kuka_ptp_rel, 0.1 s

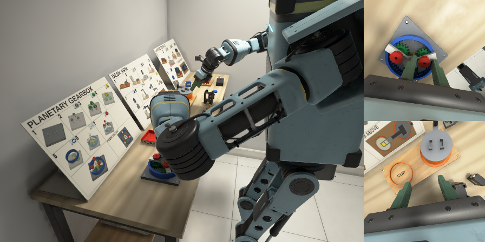R joints 33 71 -46 122 -143 72 71, 407 -395 123, 46 -16 -87, -34 -94 -1, 60. L joints 64 34 -82 105 -118 87 9, 376 134 61, -2 0 -100, -88 -48 2, 34. Torso joints 518. Base. Camera 160 769 576, 23 -84 -49, -96 -27 0

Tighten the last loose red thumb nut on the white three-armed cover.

L: PTP_REL {A1 -1.52, A2 -0.19, A3 1.87, A4 -0.09, A5 -0.93, A6 0.97, A7 11.15}
